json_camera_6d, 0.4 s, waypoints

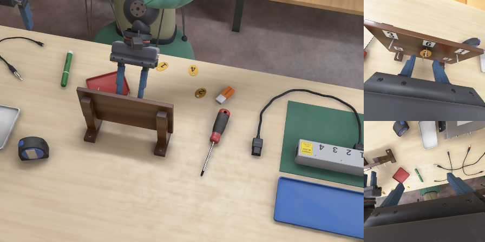R -408 -234 1154, -2 53 85, -97 -20 11, 110. L -130 -71 1260, -16 96 24, -98 -19 10, 44. Camera 2040, 2 -53 -85
{"right": {"position": [-0.408, -0.234, 1.154], "rotation": [-0.229, 0.825, -0.517, -0.973, -0.203, 0.107], "gripper": 0.110}, "left": {"position": [-0.130, -0.071, 1.260], "rotation": [-0.139, 0.216, -0.966, -0.977, -0.187, 0.099], "gripper": 0.044}}

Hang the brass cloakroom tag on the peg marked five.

{"right": {"position": [-0.407, -0.233, 1.154], "rotation": [-0.229, 0.825, -0.517, -0.973, -0.203, 0.107], "gripper": 0.110}, "left": {"position": [-0.133, -0.058, 1.251], "rotation": [-0.136, 0.209, -0.968, -0.977, -0.190, 0.097], "gripper": 0.027}}
